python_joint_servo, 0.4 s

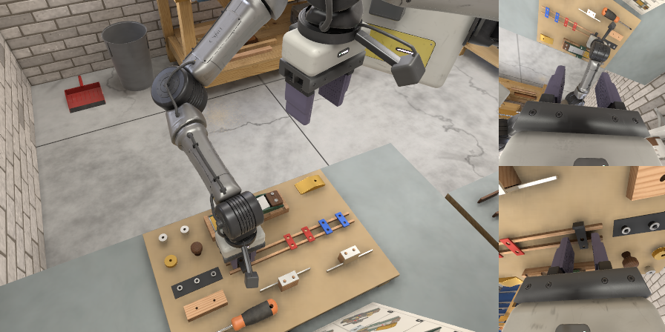R joints 53 24 -80 86 57 -82 6, 501 -89 57, 0 0 -100, 82 -57 0, 31. L joints 118 17 -95 101 117 -89 -29, 439 -1 502, 0 0 -100, 93 -36 0, 52. Torso joints 463. Base. Camera 807 115 808, -56 -33 -76, -52 86 0
right.servo_j([0.928, 0.419, -1.402, 1.508, 0.995, -1.429, 0.112])
right.gripper.move(0.031)
left.servo_j([2.057, 0.304, -1.664, 1.762, 2.035, -1.545, -0.509])
left.gripper.move(0.052)
torso.move(0.463)
base.move(0.000, 0.000, 0.000)

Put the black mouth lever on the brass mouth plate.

right.servo_j([0.928, 0.412, -1.432, 1.477, 0.993, -1.393, 0.110])
